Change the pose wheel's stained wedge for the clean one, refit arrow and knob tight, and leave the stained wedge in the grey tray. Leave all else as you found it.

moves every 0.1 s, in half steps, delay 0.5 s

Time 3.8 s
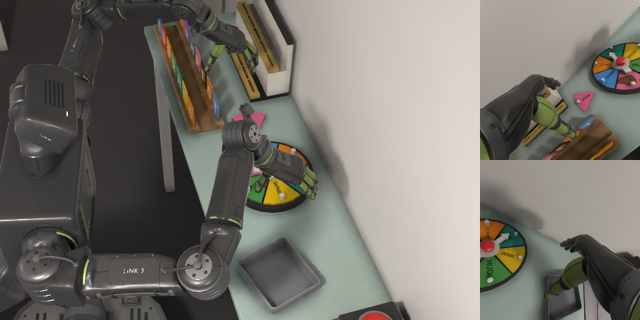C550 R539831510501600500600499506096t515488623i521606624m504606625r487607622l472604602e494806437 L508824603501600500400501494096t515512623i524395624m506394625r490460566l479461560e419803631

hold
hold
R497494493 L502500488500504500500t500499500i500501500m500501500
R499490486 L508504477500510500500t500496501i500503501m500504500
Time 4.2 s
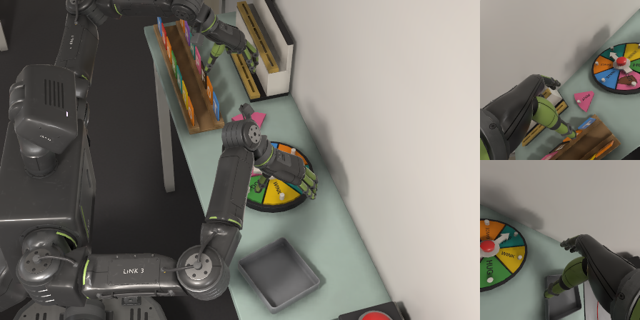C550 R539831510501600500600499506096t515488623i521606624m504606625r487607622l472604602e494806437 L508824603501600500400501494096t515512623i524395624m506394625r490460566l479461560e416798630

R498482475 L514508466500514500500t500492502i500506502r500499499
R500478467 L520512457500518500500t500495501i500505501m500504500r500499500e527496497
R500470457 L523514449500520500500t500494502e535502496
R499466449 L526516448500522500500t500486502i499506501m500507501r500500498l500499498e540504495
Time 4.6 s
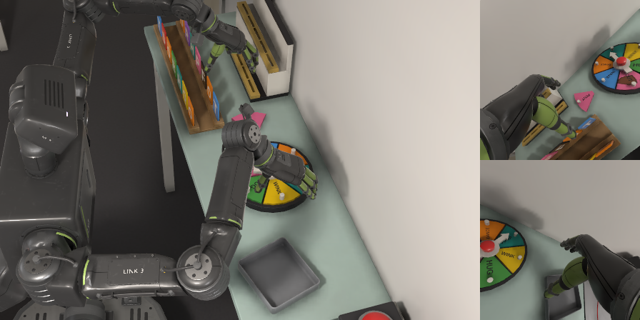C550 R539831510501600500600499506096t515488623i521606624m504606625r487607622l472604602e494806438 L508824603501600500400501494096t515512623i524395624m506394625r490460566l479461560e415795630

R501460441 L526516446500524498500t500497500i500503500m500505500r500500501l501500500e540506495
R501456437 L526514446498524498500m500505500r500500501e542506493
R500454433 L526514446498522500500t500504498m500504499l500500501e544508492
R498454431 L524516445500522500500t500500499i500502499m500505500e543504489
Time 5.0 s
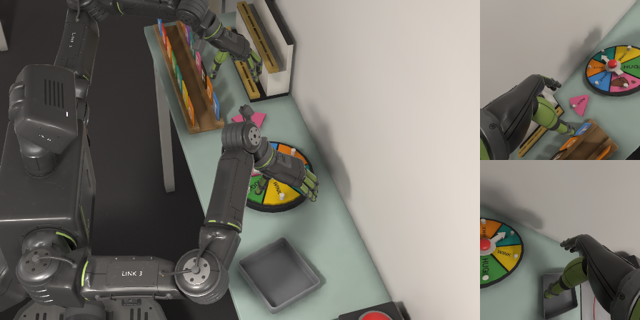C550 R539828505501600500600499506096t515488623i521606624m504606625r487607622l472604602e493805434 L511826596500600500400500504092t515506625i524400626m506398625r490460565l479461560e419793629

R501452429 L526516446500522500500t500497499m501505500
R501448427 L526516448498522498500t500496500i500508499m501505500
R501450427 L526516446498522498500t500495500i500505500m500505500
R499452429 L526516446500524500500t500494500i500505500m500505500
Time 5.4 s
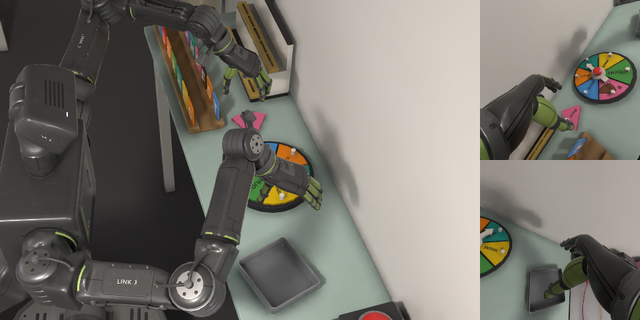C550 R539820494501600500600499506096t515488623i521606624m504606625r487607622l472604602e491802425 L517830585500600500402500521081t515500625i524405626m506404625r490460566l479461559e428794627

R500454431 L526516446500524500500i500506500m500505500
R500456435 L526516448500522500500t500495500m500505500e543494475
R501460441e478480474 L524516447500522500500t500495500i500505500m500505500e543494473
R499464447e478478476 L524516447500522500500t500495500i500505500m500505500e544500471
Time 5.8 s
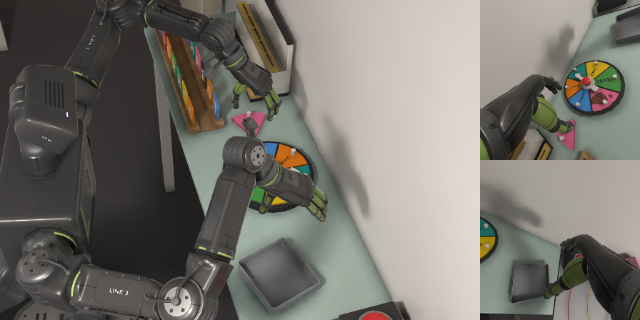C550 R539810478501600500600499506096t515488623i521606624m504606625r487607622l472604602e486799416 L523834574500600500407500537075t515498624i524408625m507409625r490460566l478461560e437793624

R498468457e483484483 L523518453498520498500t500495500i500505500m500505500e541506475
R498474465 L520522459498518498500t500496500i500505500m500504500
R498482475 L513522476t500499500i500501500m500501500
R499488484 L504520489500504500500t500490499i500505500m500505499r500500498l501500499
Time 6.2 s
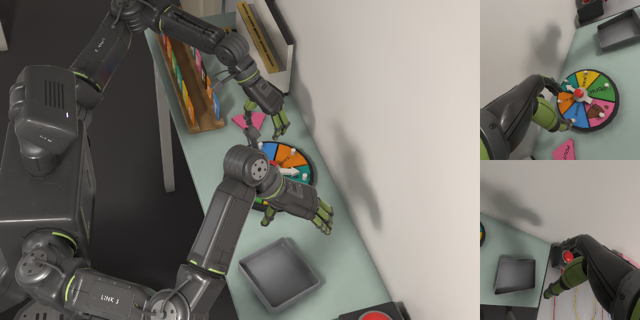C550 R539801464501600500600499506096t515488623i521606624m504606625r487607622l472604602e482795409 L529838562500600500415500553062t515493624i524416625m506416625r490460566l478461560e447792619

L498512498t500498500i500501500m500501500r500501500l501500500
Lt500492499i500504499m500504499r500500499l500500499
Lt500502500i500498500m500498500r500500501l500500501
hold
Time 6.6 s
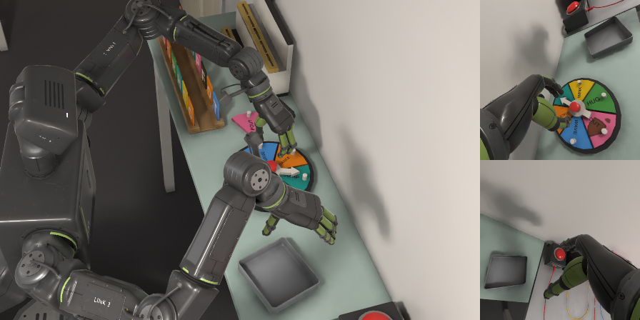C550 R539794454501600500600499506096t515488623i521606624m504606625r487607622l472604602e478792404 L534842552500600500424500565050t515487624i523422625m506421625r490460566l478461560e456793613

Lt500504501m500498501
hold
hold
hold
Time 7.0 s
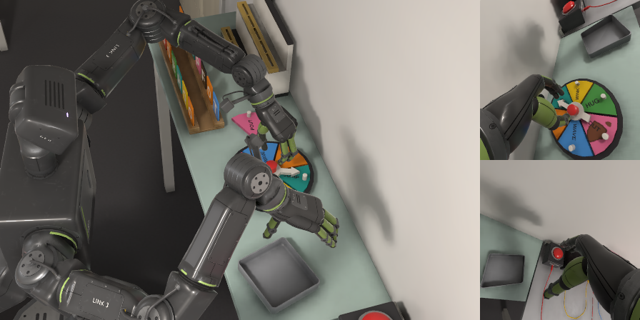C550 R539793452501600500600499506096t515488623i521606624m504606625r487607622l472604602e477791404 L535846550500600500426500567042t515482624i523424625m506424625r490460566l479461559e457794612

R496496499 L498496500
hold
L496496499
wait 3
L498502500500524500500
L498506500500550500500
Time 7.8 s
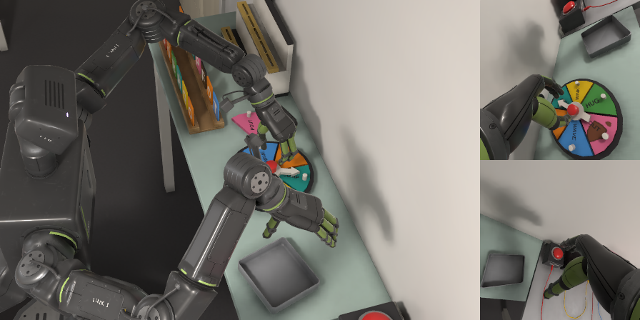C550 R539793452501600500600499506096t515488623i521606624m504606625r487607622l472604602e477791404 L535846550500600500426500567046t515484625i524423625m506423626r490460566l479461560e457794612

R498498500 L498508502498562500500
L498508502498566500500e532528481
L496510501500568500500
L496508499500570500500
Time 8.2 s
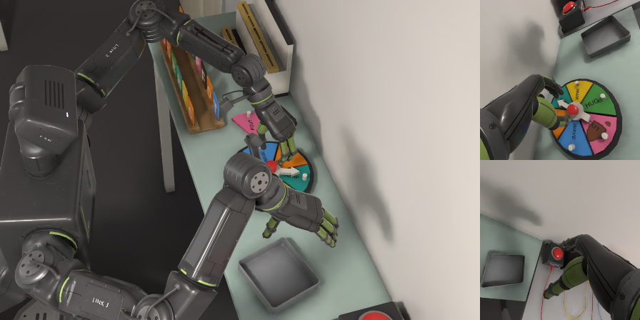C550 R539793452501600500600499506096t515488623i521606624m504606625r487607622l472604602e477791404 L534845550500600500427500568046t515484625i524423625m506423626r490460566l479461560e457794612

L496508499500570500500
L498508502500568500500
L498508502500562498500e542510451
L498508502500554498500e537506452
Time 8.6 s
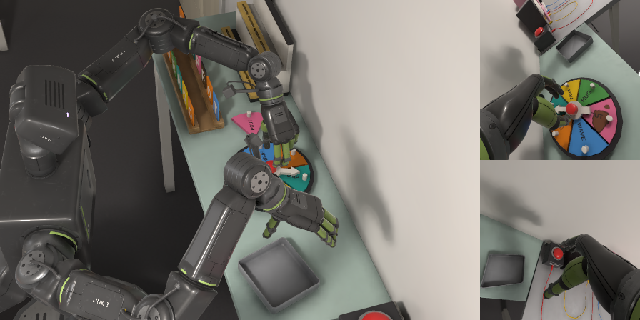C550 R539793452501600500600499506096t515488623i521606624m504606625r487607622l472604602e477791404 L534848551500600500465500594046t515484625i523423625m506423626r490460566l479461560e462801611

L496504499500534500500e525504466
hold
hold
hold
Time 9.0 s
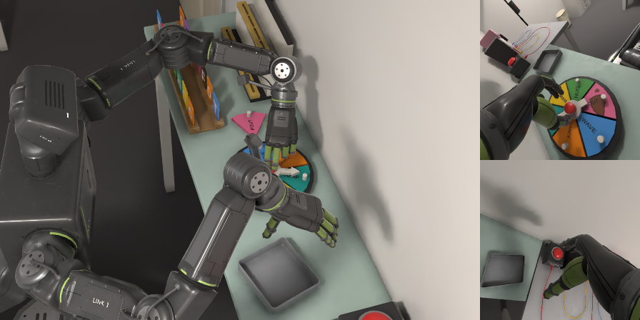C550 R539793452501600500600499506096t515488623i521606624m504606625r487607622l472604602e477791404 L534850551500600500516500599046t515484625i523423625m506423626r490460566l479461560e471807602

hold
hold
L499512504t500496499i500501500m500501499
L501528506t500491499i500503500m500504499r500500498l500500498
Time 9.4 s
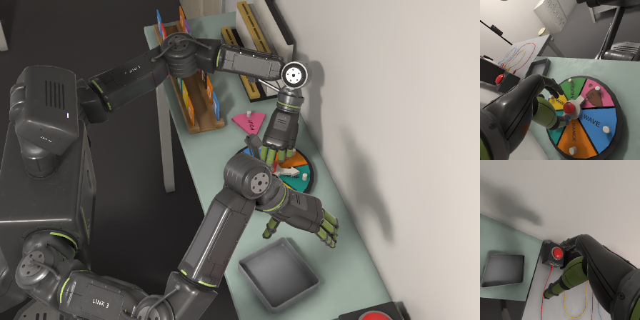C550 R539793452501600500600499506096t515488623i521606624m504606625r487607622l472604602e477791404 L534851551500600500536500593046t515484625i523423625m506423626r490460566l479461560e476807596

L501534504t500495500i500505500m500505500r499500500l500501500
L500530502r500500501
L498516500t500497500m500502500r500500501l501500500
Lt500501500i500499500l501500500
L496498499t500501500i500501500
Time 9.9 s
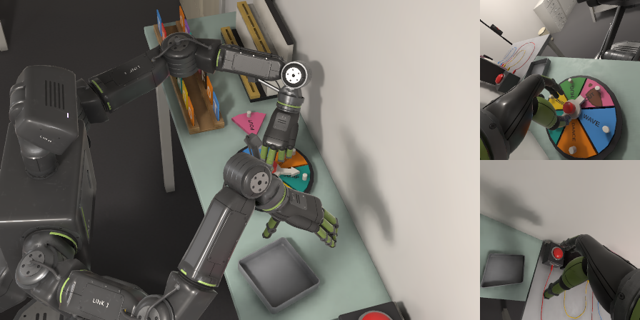C550 R539792452501600500600499506096t515488623i521606624m504606625r487607622l472604602e477791404 L534852551500600500536500593046t515483624i523423625m506423625r490460566l479461560e476808596

Lt500497500i500504500m500504500
hold
Li500504500m500504500
Lt500496500i500504500m500504500
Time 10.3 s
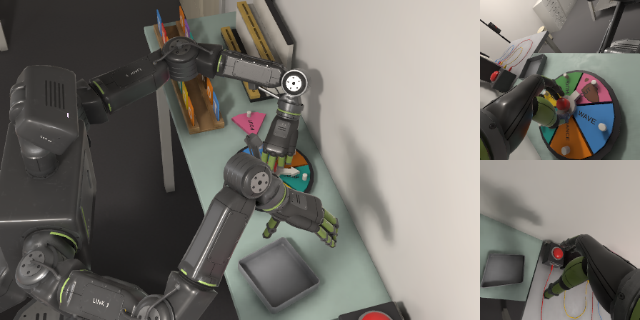C550 R539793452501600500600499506096t515488623i521606624m504606625r487607622l472604602e477791404 L534859552500600500536500593035t515478624i523427625m506428625r490460566l479461560e476811596

Lt500496500i500504500m500499500
Li500505500m500499500
Li500501499m500502499
Lt500491498i499504499m500506499r500500497l500499498
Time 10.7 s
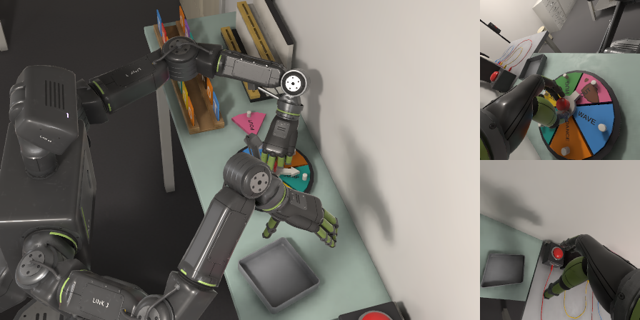C550 R539792452501600500600499506096t515488623i521606624m504606625r487607622l472604602e477791404 L534859552500600500536500593030t515475624i523430625m506431625r490460566l479461560e476811596

Ll501500497
Lt501490497i499505499m500505499r500500497
Lt501490497i499506498m500505498r500500497l501500497
Lt501488497i499508498m500507498r500500497
Lr500500497l500500498
Lr500500497l500500498
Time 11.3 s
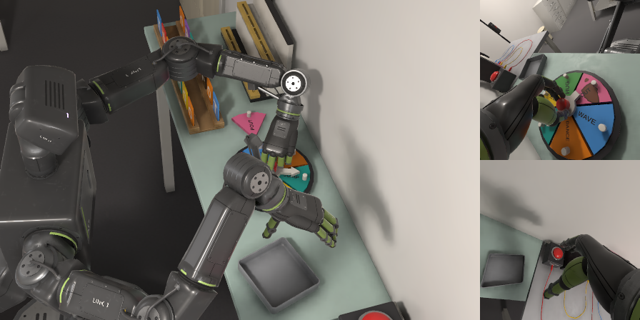C550 R539793452501600500600499506096t515488623i521606624m504606625r487607622l472604602e477791404 L534859552500600500536500593025t515472624i524433625m506432625r490460565l479461559e476811596

hold
L500498502500476500500t501481494i499510498m499510497r500499497l500499498
L500498502502434500500t502476491i499513496m499512495e457490555
L498498502502404498500t503474490m499513495
L500498502500392498500t506471489i497514495m499516494r499499499l500499499e432472569
L502496500498398498500t511470488i496515495m499518493
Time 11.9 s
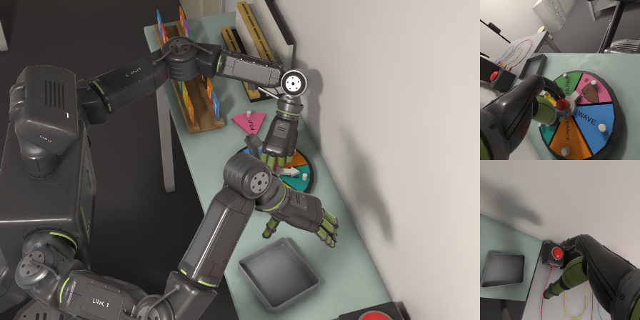C550 R539792452501600500600499506096t515488623i521606624m504606625r487607622l472604602e477791404 L534859552500600500536500593023t515472624i523434625m507433625r490460560l479461554e476811596

L502496500498410498500t513470488i496515495r500499499l500499499e454456530
L502496502498418498500r500499499l500499499e465442512
L500498502500422500500i497517494m501515493
L498498500500428500500
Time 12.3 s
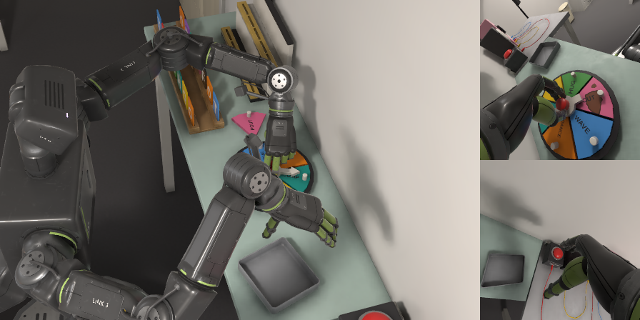C550 R539792452501600500600499506096t515488623i521606624m504606625r487607622l472604602e477791404 L534859552500600501495499600021t510470623i525435625m506433625r490459558l479460552e469809606

L498498500500430500500e499458482
L498498500500428500500t502469487m500513494r500499499e507482485
L498498500500424500500e518510489
L498498500502418500500e532518481
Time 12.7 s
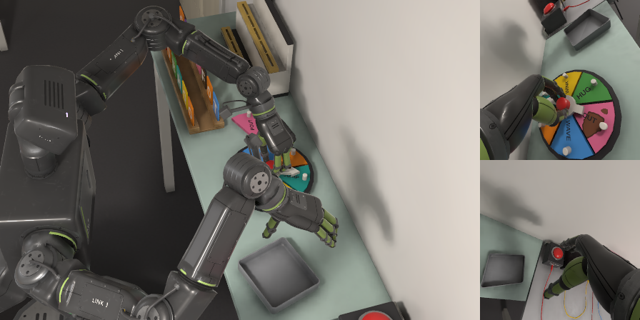C550 R539793452501600500600499506096t515488623i521606624m504606625r487607622l472604602e477791404 L534859552500600500433500574021t517470624i525434625m504436625r490458557l478459551e458800613

L500498500502408498500
L500498500502398498500
L502498502502394498500e555476421
L502498502500392500500
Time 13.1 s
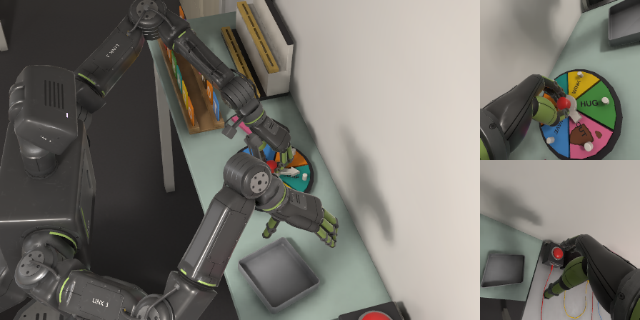C550 R539793452501600500600499506096t515488623i521606624m504606625r487607622l472604602e477791404 L534859552500600500405499530021t518470624i525434625m506435625r490458556l478458551e457791611

L501498504502390500500e553494412
L501498504502390500500e547498411
L501496504502392498500
L501496506502392498500e536520425
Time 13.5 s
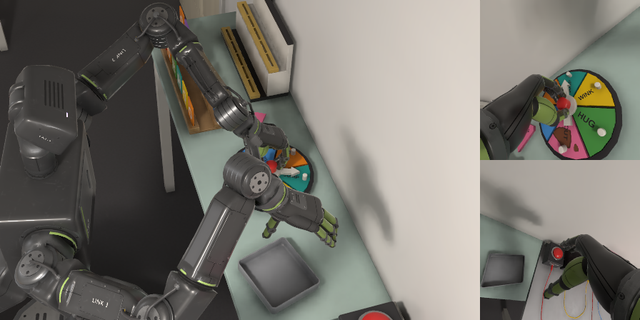C550 R539792452501600500600499506096t515488623i521606624m504606625r487607622l472604602e477791404 L534858551500600500407500464021t517470624i525434625m505435625r490457556l478458551e466792603

L499496506500392500500
L499496504500396500500t503474490i497513495m500511495
L499496504500432500500t501490497i498505498m500504498
L497496506500474500500t501501500i500499500m500499500
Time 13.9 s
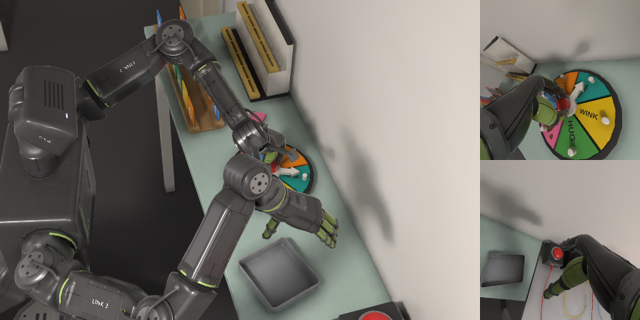C550 R539793451501600500600499506096t515488623i521606624m504606625r487607622l472604602e477791404 L534859551500600500461500408021t516471624i525435625m505436625r490457556l478458551e476789584

Lt501503500i500497500m500497500
Lt502503500i501496500m500497500
Lm500497500
Li500499500m500499500
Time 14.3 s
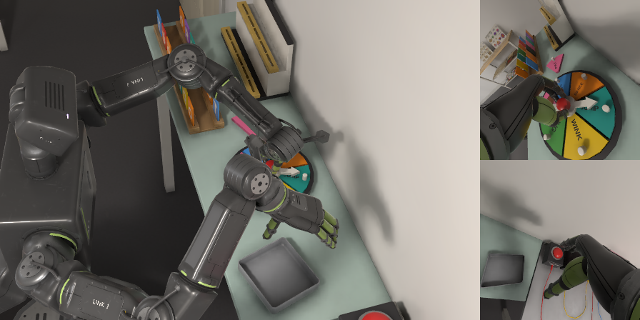C550 R539793451501600500600499506096t515488623i521606624m504606625r487607622l472604602e477791404 L534859551500600500538500407021t515471624i525435625m505435625r490457556l478458551e483796570

Lt501499500
hold
Lt501498500
hold
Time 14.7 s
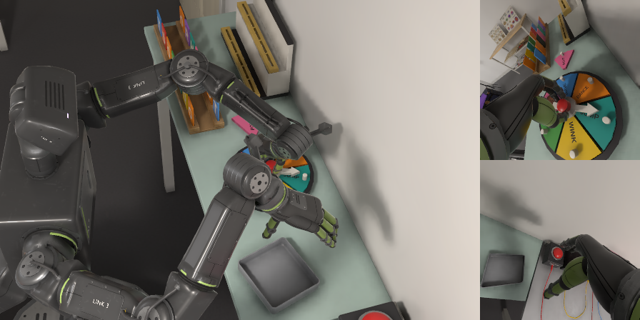C550 R539792452501600500600499506096t515488623i521606624m504606625r487607622l472604602e477791404 L534858551500600501548501412028t514476624i525433625m505433625r490457556l478458551e484797569

L498498500500504500500t501503499i500496500m500496500r500501502l500501501
L498500502500538500500t500504500m501496500r500502504l500502504e492480513
L498500502498580500500t500505500i499495500m501495500r500503504l501503504
L497496504498602500500r500501506l501501505
L497498504500608500500t499501500r500500503e466470563
L498498502500606500500r500500503l500500503
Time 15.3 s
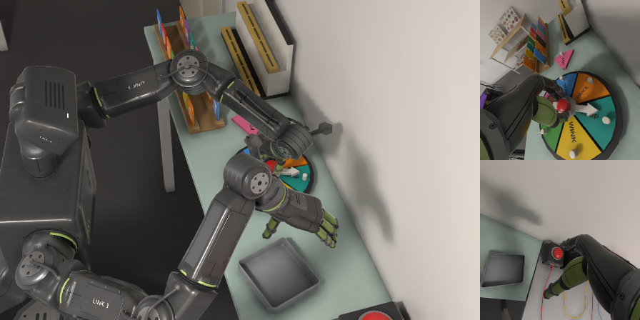C550 R539793452501600500600499506096t515488623i521606624m504606625r487607622l472604602e477791404 L534858551500600500548500412029t515476624i525432625m505432625r490457556l478458551e484797569

L498498500500606502500r500500502e458484574
L498498500498606502500r500500502l500500502
L498500502498606500500r500500502e448506584
L498500502498606500500r500500502
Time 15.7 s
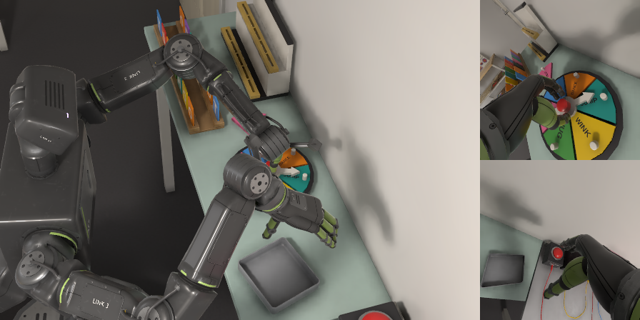C550 R539793452501600500600499506096t515488623i521606624m504606625r487607622l472604602e477791404 L534858551500600500490500400039t516481624i524426625m506426625r490460561l479461556e480792577

L498498502498606500500l501500501
L500498502498596500500e454530563
L500500502498586500500
L500498500498580500500
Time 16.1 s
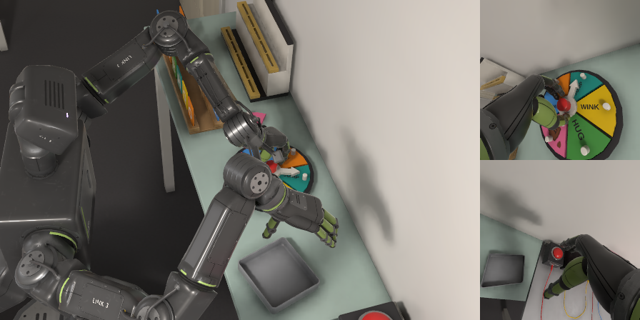C550 R539792452501600500600499506096t515488623i521606624m504606625r487607622l472604602e477791404 L534858551500600500421500438040t515480624i524426625m506426625r490460564l478461558e471788593

L500498500498576502500
L500498502498572500500
L500496500498572500500e508560512
L500498500498578500500e520578504
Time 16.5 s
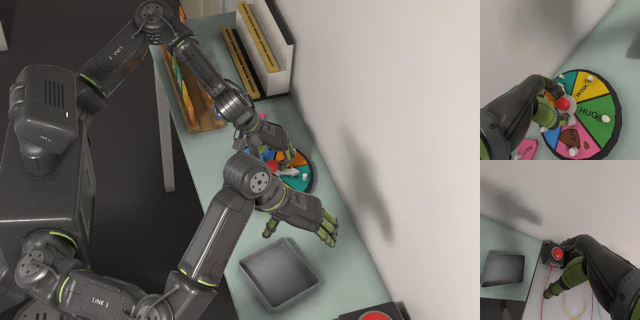C550 R539792452501600500600499506096t515488623i521606624m504606625r487607622l472604602e477791404 L534859551500600501400500509040t515480624i524426625m506426625r490460566l479461559e461793609

L500500500498582500500e530578489
L498498500500590500500
L498498500500600500500t500498500i500501500m500502500
L500498498500606500500t500496500i500504500m500504500
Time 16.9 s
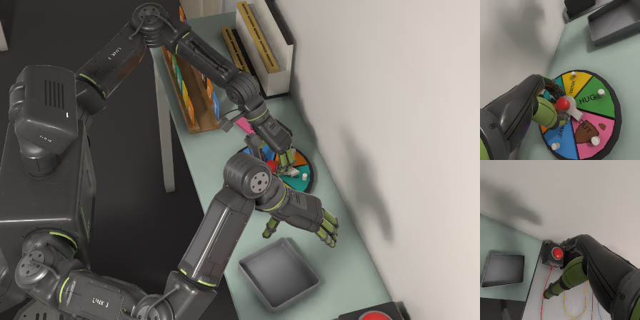C550 R539792452501600500600499506096t515488623i521606624m504606625r487607622l472604602e477791404 L534858551500600501420500561040t515480624i524426625m506426625r490460566l479461560e457800614

L498498498500608500500
L498496498500578498500t500495499i499501500
L498498500500534500500t500501500
Lt501495499i499502500m500503499
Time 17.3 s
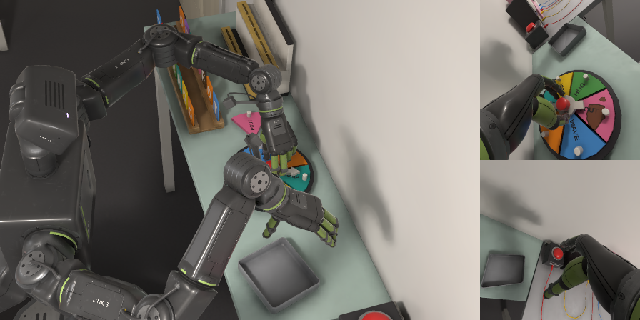C550 R539792452501600500600499506096t515488623i521606624m504606625r487607622l472604602e477791404 L534858552500600500472499596039t515480624i524426625m506426625r490460566l479461560e464814612

Lt500502501i500500501m500501500
Lt500498501i500503501m500504501
Lt500498501i501504500
Lt500496500i500506500m500505500
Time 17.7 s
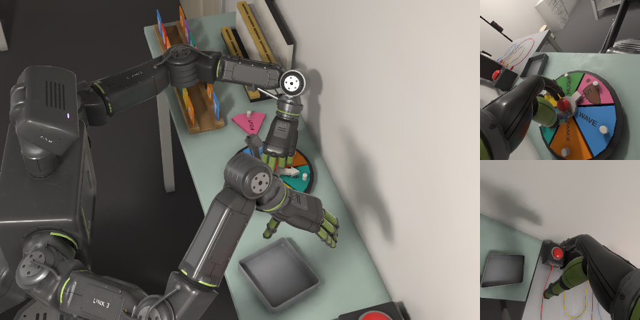C550 R540793452501600500600499506096t515488623i521606624m504606625r487607622l472604602e477791404 L534859551500600499535501594031t515476624i524429625m506430625r490460566l479461560e476818597

Lt500495500i500506500m500501500
Lt500497500i500502500m500503499
Lt501484496i499507498m500509497r500500498l500500498
Lt503472490i498513495m499515494r500500497
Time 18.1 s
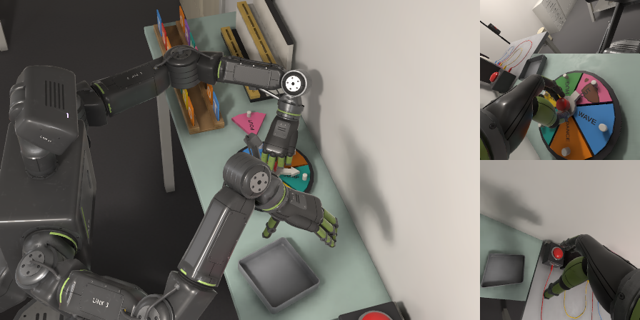C550 R539792452501600500600499506096t515488623i521606624m504606625r487607622l472604602e477791404 L534859552500600500536500593029t515475624i523430626m506432626r490460566l479461560e477818596

L498498500500498498500t504466486i498517494m499517492l500500497
L498498500500468498500t504468486r500500497
L498496500500424500500t504467486i497517494m500518492r500500497l501500498e454496565
L496496499500400500500m500517493l501499498
L496496499500396500500r500500497l501499498
L498496500500402500500e446470549
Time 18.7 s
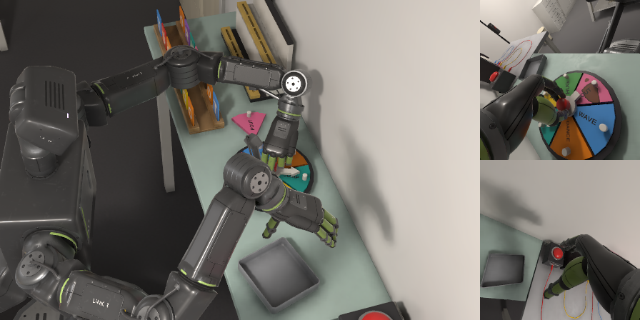C550 R539793452501600500600499506096t515488623i521606624m504606625r487607622l472604602e477791404 L534859551500600500536500593023t515472624i524434626m506434626r490460564l479461558e477818596

L498498498500410500500r500499497l500500498
L498498498500416498500
L498498498500418500500t503467486l500500498
L498498498500420500500r499499498l500499498e497462495
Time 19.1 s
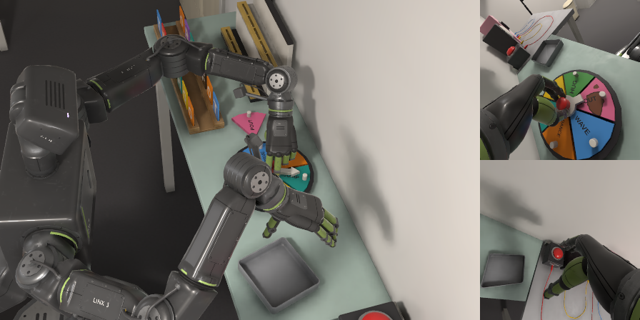C550 R539792452501600500600499506096t515488623i521606624m504606625r487607622l472604602e477791404 L534859552500600501490499600021t515471624i524435625m505436625r490460561l479460555e468817607

L498498498500418500500
L498498498502414500500e521466475
L498498498502410502500i498517494r500498499l500499499
L500498498502402502500e549470446
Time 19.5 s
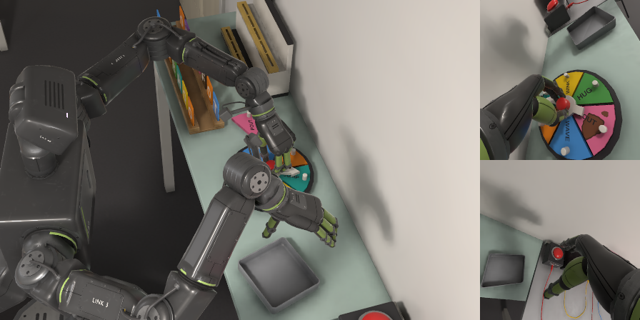C550 R539792452501600500600499506096t515488623i521606624m504606625r487607622l472604602e477791404 L534859552500600501429500571021t515471624i524435625m505436625r491459558l479460553e459811616

L500498498504396501500
L500498498504392501500e564478418
L500498498502390500500
L500496500502390500500
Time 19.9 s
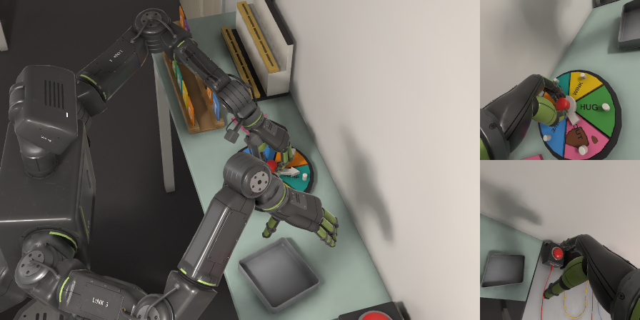C550 R539792452501600500600499506096t515488623i521606624m504606625r487607622l472604602e477791404 L534859551500600500402500517021t515471624i524435625m505436625r490458556l479459551e459804614

L500496500504390503500t507466486e549494407
L500498500502390502500e539474399
L500496500502390500500e530474402
L500494498502390500500e528500412
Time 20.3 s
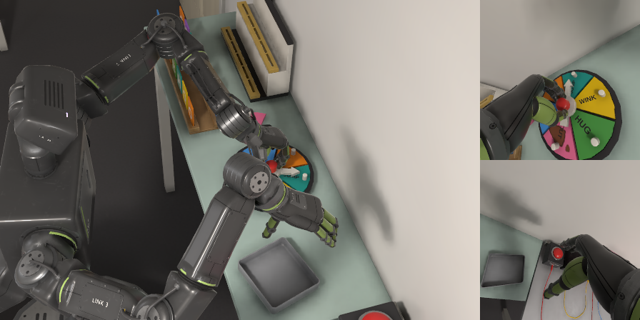C550 R539792452501600500600499506096t515488623i521606624m504606625r487607622l472604602e477791404 L534859551500600499416500446020t513471624i525436625m505436625r490457556l478458551e470798601

L500494498500396500500t506472490i497513496m500513495
L498494498500432500500t502489497i499505498m500505498
Lt500501500i500499500m500499500
L498496500t500503500i500498500m500498500
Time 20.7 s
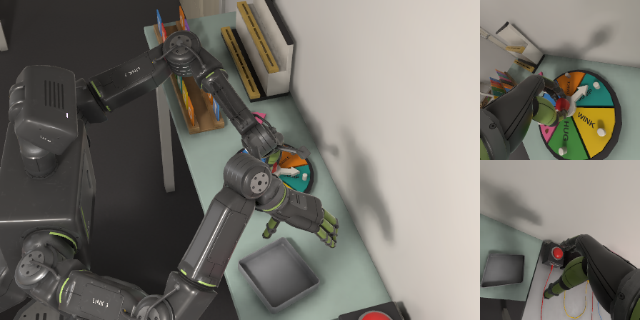C550 R539793452501600500600499506096t515488623i521606624m504606625r487607622l472604602e477791404 L534859551500600500482500402020t513471624i525437625m505436625r490457556l478458551e480796582

L498496500t500505500i500497500m500497500
hold
hold
Lm500499499
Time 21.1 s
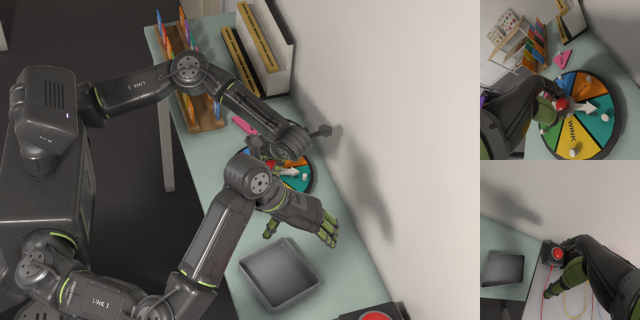C550 R539793452501600500600499506096t515488623i521606624m504606625r487607622l472604602e477791404 L534859551500600501549500413021t513471624i525435625m505435626r490457556l478458551e484798569

hold
hold
Lm500501500
hold
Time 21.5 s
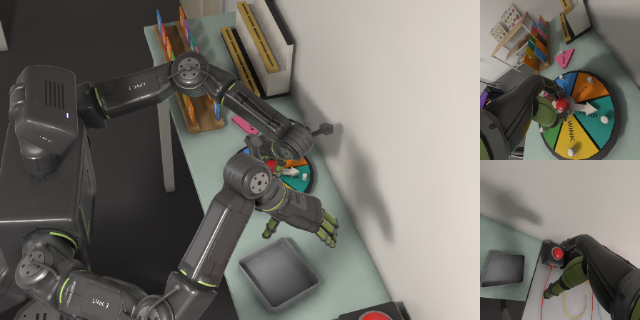C550 R539793452501600500600499506096t515488623i521606624m504606625r487607622l472604602e477791404 L534859551500600501550500413029t513476624i525432625m505431626r490457556l478458551e485798568

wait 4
L498498502
hold
hold
L497500504500544500500t501504500i499495500m500496500r500501502l500501501
L497500504498588500500t502504500i499494500m501495500r500502506l501502505e478462543
L497498504498606500500i499496500r500502504l500502504
L497496504500606500500r500502507l501502506
L498498502500606502500l500501504
L498500502500606502500r500501505l501500504e458484576
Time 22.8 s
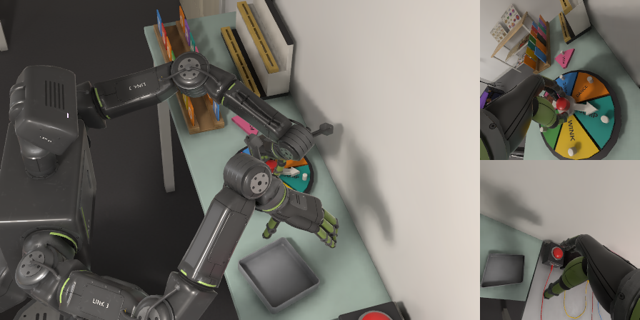C550 R539793452501600500600499506096t515488623i521606624m504606625r487607622l472604602e477791404 L534859551500600500547500412031t513477624i525431625m505431625r490457556l478458551e485798568

L498500502498608500500l500500502
L496498501498608500500e446506586
L496498501498606500500
L498498502498604500500e446524575
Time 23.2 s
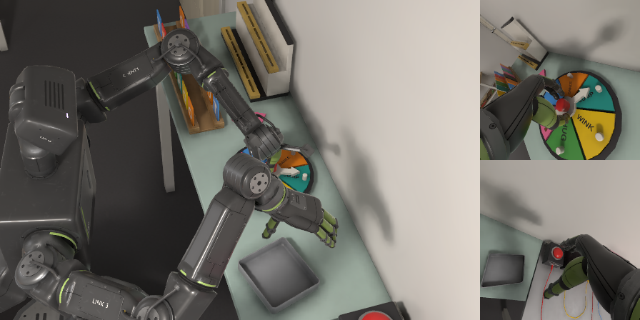C550 R539792452501600500600499506096t515488623i521606624m504606625r487607622l472604602e477791404 L534858551500600500470500405039t514480624i524426625m506426625r490460562l479461556e479791580

L500498502498596500500
L500498502498588500500
L500498502498582500500
L500498502498576502500
